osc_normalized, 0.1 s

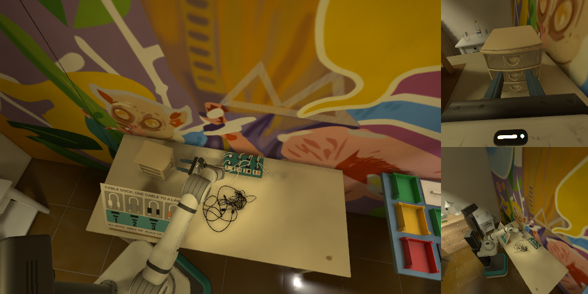R 567 331 867, -35 91 -24, 93 36 -1, 41. Base. Camera 173 -166 2194, 41 26 -87, 62 -78 6

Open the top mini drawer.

[-0.007, 0.020, -0.002, 0.000, 0.000, 0.000, 0.25, 0.000, 0.000, 0.000]
